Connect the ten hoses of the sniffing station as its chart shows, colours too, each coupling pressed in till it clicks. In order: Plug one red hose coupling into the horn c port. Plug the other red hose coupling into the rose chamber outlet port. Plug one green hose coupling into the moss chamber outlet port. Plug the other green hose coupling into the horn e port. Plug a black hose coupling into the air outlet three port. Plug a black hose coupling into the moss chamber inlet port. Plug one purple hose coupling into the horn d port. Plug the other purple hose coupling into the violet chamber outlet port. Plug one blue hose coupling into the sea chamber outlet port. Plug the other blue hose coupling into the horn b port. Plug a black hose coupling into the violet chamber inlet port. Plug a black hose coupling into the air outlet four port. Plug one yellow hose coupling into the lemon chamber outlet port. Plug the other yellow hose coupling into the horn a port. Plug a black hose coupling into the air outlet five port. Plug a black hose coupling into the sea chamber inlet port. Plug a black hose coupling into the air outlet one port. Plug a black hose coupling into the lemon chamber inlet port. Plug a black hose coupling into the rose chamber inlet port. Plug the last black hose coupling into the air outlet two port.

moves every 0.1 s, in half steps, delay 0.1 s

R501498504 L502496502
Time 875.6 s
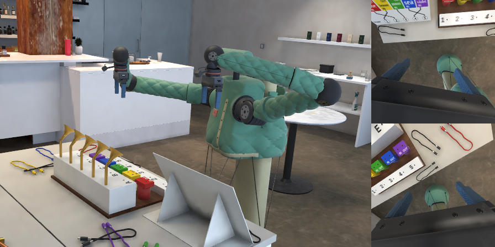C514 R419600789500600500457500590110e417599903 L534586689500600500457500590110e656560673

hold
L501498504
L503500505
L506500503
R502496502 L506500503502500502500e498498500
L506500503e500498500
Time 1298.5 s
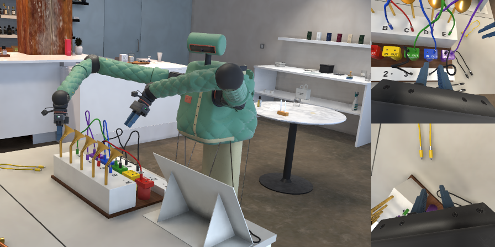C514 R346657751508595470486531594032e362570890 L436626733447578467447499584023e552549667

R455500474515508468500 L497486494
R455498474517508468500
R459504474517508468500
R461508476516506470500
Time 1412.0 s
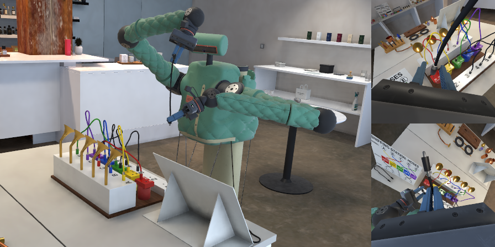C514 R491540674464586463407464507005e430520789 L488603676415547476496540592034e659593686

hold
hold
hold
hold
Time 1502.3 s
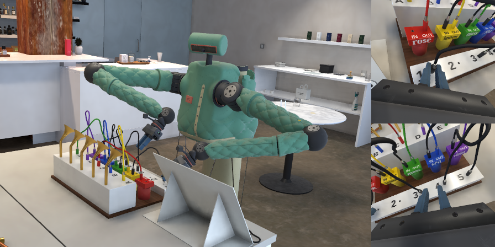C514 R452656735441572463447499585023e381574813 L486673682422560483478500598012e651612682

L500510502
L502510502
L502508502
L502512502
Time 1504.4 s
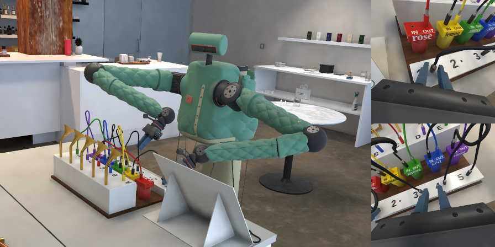C514 R452656735441572463447499585023e381574813 L486676682422560483478500598023e651614682

L508462503
L510452503
L513442506
L515438506
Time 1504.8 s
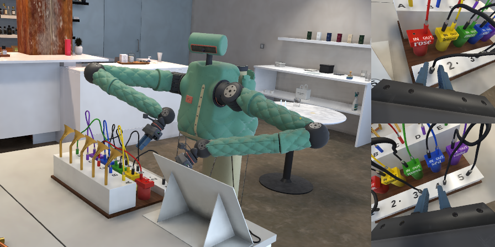C514 R452656735441572464447499585023e381574813 L488669682422560483478500598023e653609683

L521430507
L525430510
L527422508
L523418507
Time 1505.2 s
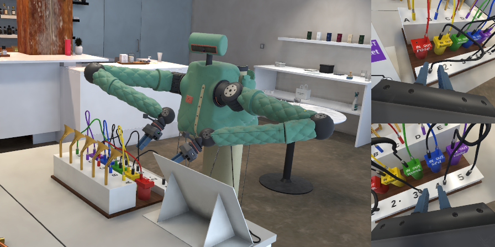C514 R452656735441572463447499585023e381574813 L492655683422560483478500598023e658600685

L514412500
L501408492
L482420481
L466434469
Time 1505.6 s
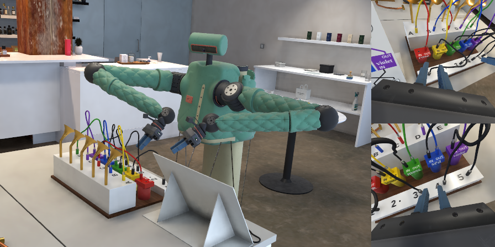C514 R452656735441572463447499585023e381574813 L494637682422560483478500598023e662591688

L450454457
L440470449
L444486452e439558461
L451492459e444548468
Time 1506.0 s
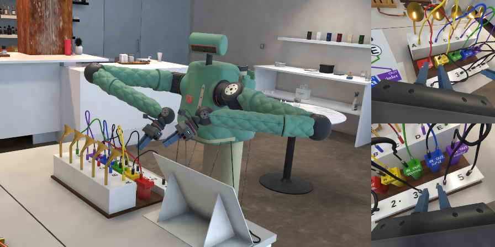C514 R452656735441572464447499585023e381574813 L484630672422560483479500598023e654600682

L465494473
L480496485
L493496495
hold
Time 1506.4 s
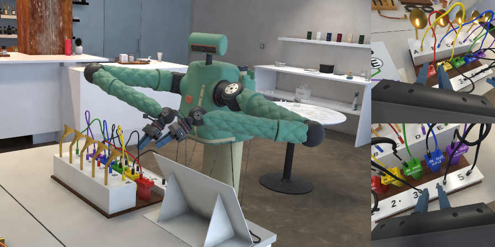C514 R452656735441572463447499585023e381574813 L478629666422560483479500598023e647607678

L500496502
hold
hold
hold
B496501500
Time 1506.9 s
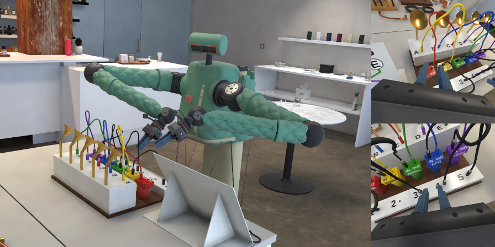C514 R452656735441572464447499585023e381574813 L478629666422560483478500598023e646607678

B484503500
B468506500
B455508500
B450509499
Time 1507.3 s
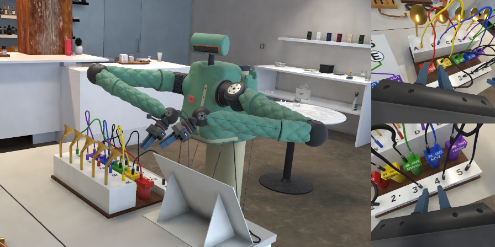C514 R459656739441572464447499585023e387574816 L484630670422560483478500598023e652606682

B453509499
B465507500
B481504500
hold
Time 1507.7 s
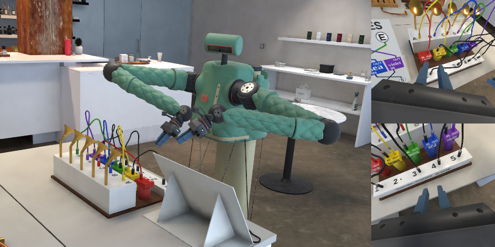C514 R475655749441572463447499585023e402574826 L501628681422559482479501598023e667607691

hold
hold
hold
hold
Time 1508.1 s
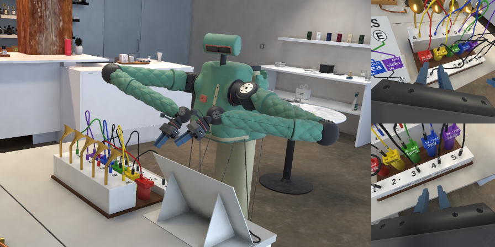C514 R474656748441572464447499585023e403574827 L499630680422560483479500598023e668608691

hold
hold
hold
hold
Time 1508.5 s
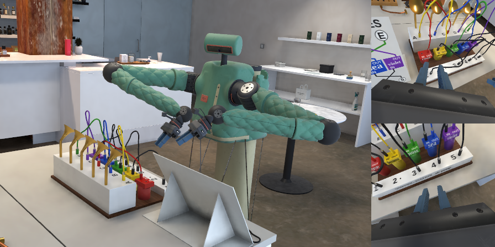C514 R475656749441572464447499585023e403574827 L500629680422560483479500598023e668607692

hold
L507498505504498501500
L516502504510496499509
L530508502520492499500
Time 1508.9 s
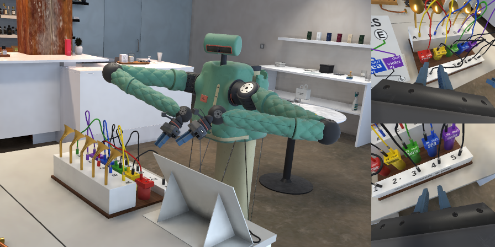C514 R474656749441572464447499585023e403574827 L501630680422560483478498597023e669607692

L540514502529490498500
L553520499539486497500
L563524497549482497500
L569524485553480495500
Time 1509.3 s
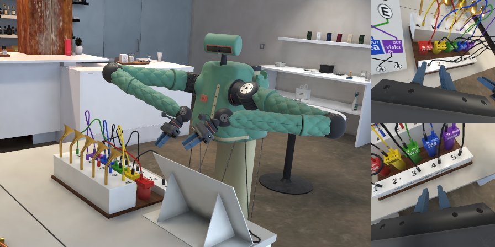C514 R474656749441572464447499585023e403574827 L510633680424564491469477592032e676601695

L568526477556478492500
L561526466556478490500
L556526459554478487500
L551524455550478487500
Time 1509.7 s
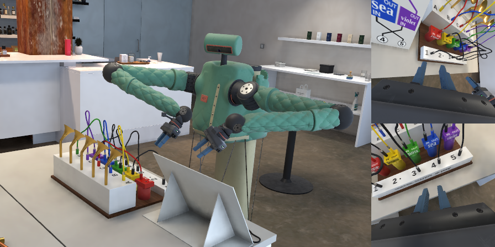C514 R474656749441572464447499585023e403574827 L523639674428569506454446571032e684591701

L551522455549476485500
L553524453549476483500
L553524455547476480500
L551522455545476480500
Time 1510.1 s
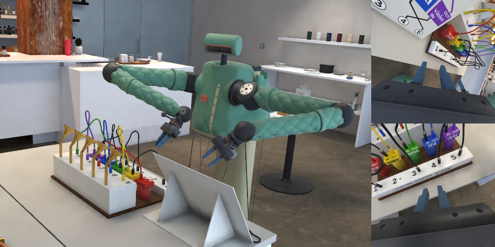C514 R474656749441572464447499585023e403574827 L534645664434572519438432539032e686589703

L551522455545476478500
L551522453546474476500
L553522453544474474500
L551522453542476474500
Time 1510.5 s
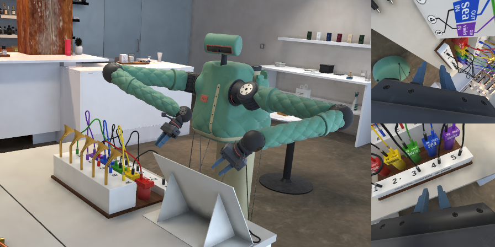C514 R474656749441572464447499585023e403574827 L544650654440574532423436504032e685591702

L551522453542476472500
L545524450541476469500
L540524447539474467500
L530530448537474465500
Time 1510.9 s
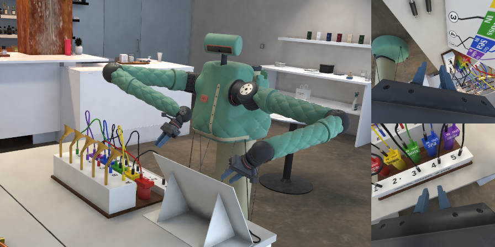C514 R474656749441572464447499585023e403574827 L554656643449573545414456473032e681597699

L524536447537476463500
L516546456533478464500e432564464
L510554469526482469500
L506552485517486478500
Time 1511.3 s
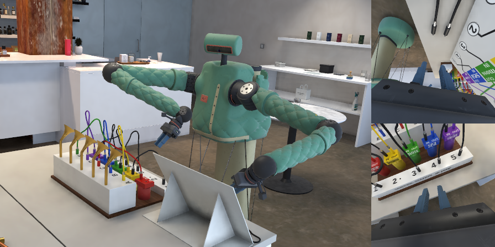C514 R474656749441572464447499585023e403574827 L559665632458572556414488451032e671608693

L505550497512492486500
L502538500505496493500
L500526502
L500512502
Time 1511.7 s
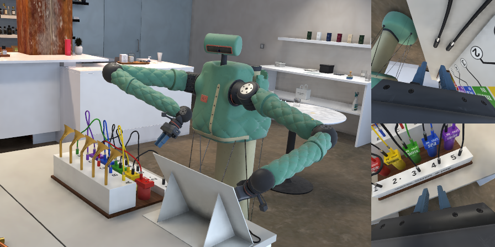C514 R474656749441572464447499585023e403574827 L560674631462571559416500446032e666613691

L499502504500500500500
hold
hold
L502504502
L502514502500502500500
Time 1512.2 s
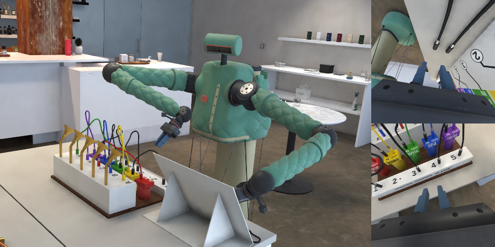C514 R474656749441572464447499585023e403574827 L559676631462571560416500446032e665614691

L501530504500504500500
L501540504500504500500
L503546505498504498500
L504540503498504498500
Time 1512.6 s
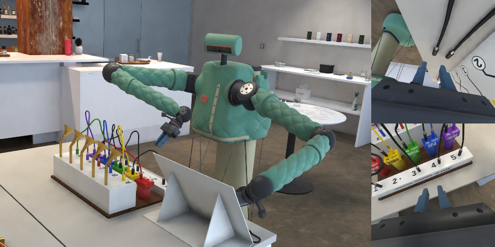C514 R474656749441572464447499585023e403574827 L560682631463570561415500448032e664616690

L502530502
L500522502
L502514502
L501508504
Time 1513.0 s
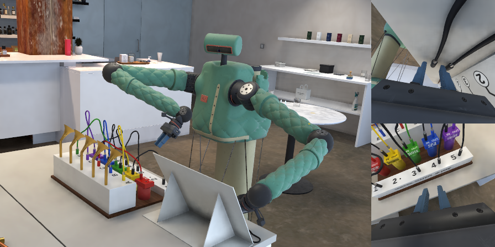C514 R474656749441572464447499585023e403574827 L560689631465571561414501449032e662619690

hold
hold
L500498502500500500467
hold
hold
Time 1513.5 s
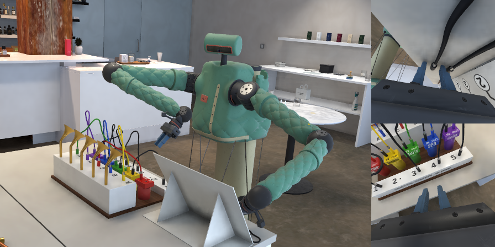C514 R474656749441572464447499585023e403574827 L560691631464571561414500449032e662620690

hold
L501498504
hold
hold
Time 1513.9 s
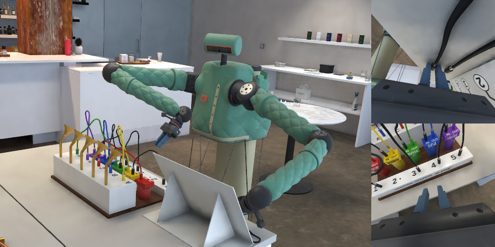C514 R474656749441572464447499585023e403574827 L560691631464571561414500449012e662620690

hold
R499494504 L501494504
R499490504500498500500 L501488504
R501484506500494500500 L501474504
R501478508500492498527 L500462502498502502500
R501472508502492498500 L500450502495504503500
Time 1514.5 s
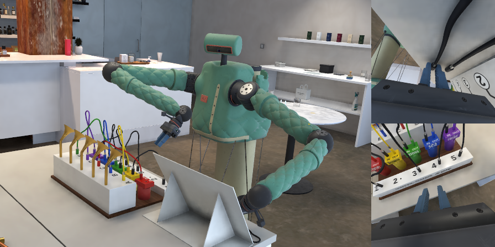C514 R474654749442572463445499584023e403573828 L560689631465571561414501449012e662619690

R499466510502490498500 L500440502493506505500
R501458510502486498500 L500428502491506509500
R502450512502482498500 L500418500486510510500
R502440516502480498500 L500406500484512514500
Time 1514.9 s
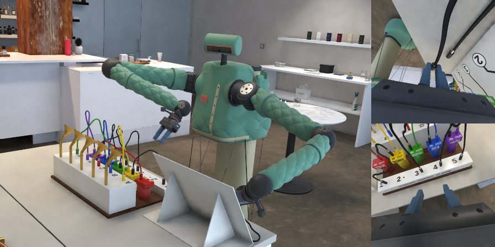C514 R474648750446574459439499579050e401568833 L560678631464572559412495452013e665615691

R502434516503478496500 L500400500482516516500
R502436516503478496500 L500400502480516515500
R502436516501478496500 L498402502475518517500
R500436516500478498500 L497404504473522518500
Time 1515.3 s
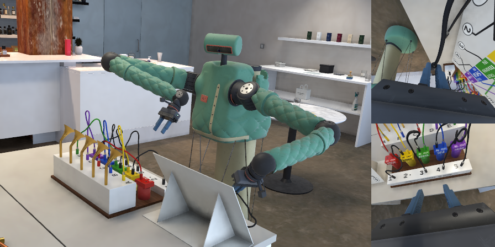C514 R475636753454575453428499569050e398559843 L560659631462576553409481463013e669608692

R502436516500478498500 L495406509471524518500
R502434516502478498500 L492408517471524518500
R502434516500476498500 L488414525469524518500
R502436516500478498500 L483420536470526516500
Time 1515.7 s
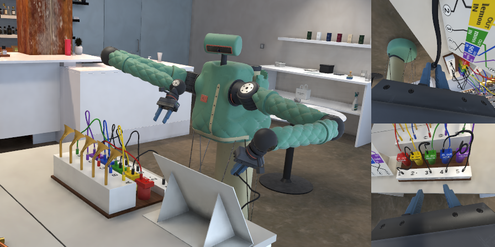C514 R475623756463576447418499557050e395553856 L559640632460581544408464483013e674601694

R502444514500480498500e494478546 L478426545470526516500
R500454512500484500500 L468438554470526514500
R501460510500488500500 L463444561468528514500
R501470508500490500500 L456454571470528512500
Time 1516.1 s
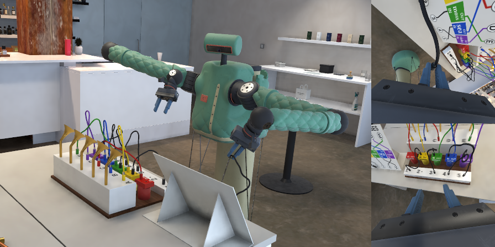C514 R475612759471577443410500545050e394547867 L554626640458585533412453509013e678596697

R501476506498492500500 L451458574470528512500
R501482506498494500500 L449462578468528512500
R501488506500496500500 L445462577468528510500
L443464575471526508500
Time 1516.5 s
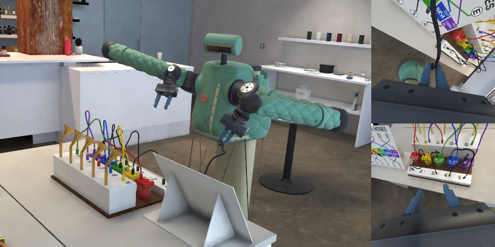C514 R475607759475576441408500539050e393546871 L544618655457587522421452538013e679594698

R499496504 L441468575471526506500e465524475
L439468574469528506500e457526472
L437466576467530505500e444530466
L437466578467530503500
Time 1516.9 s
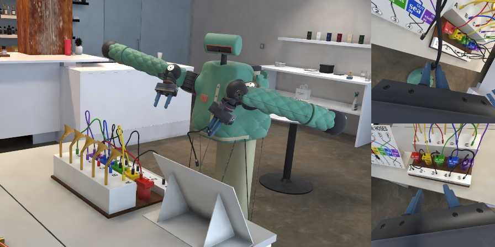C514 R475606760475577441408500538050e393546872 L532611669456589511433459562013e674597694

L437466578469528504500
L437466578467528502500
L439466576468528500500
L439466574468528500500
